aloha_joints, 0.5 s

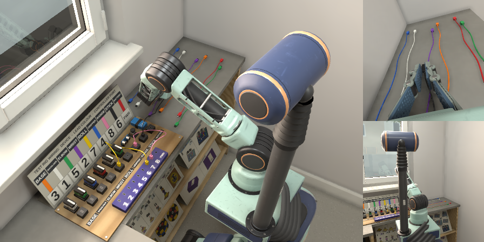R joints -16 51 -27 106 -84 35 -29, 582 -274 28, 28 -82 -51, -95 -31 -3, 11. Torso joints 215. Base. Camera -216 727 1187, 40 -54 -74, -81 -59 0
[-0.273, 0.898, -0.470, 1.847, -1.470, 0.614, -0.505, 0.08, 0.215, 0.000, 0.000, 0.000]

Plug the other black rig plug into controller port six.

[-0.308, 0.724, -0.435, 1.887, -1.235, 0.688, -0.308, 0.00, 0.215, 0.000, 0.000, 0.000]
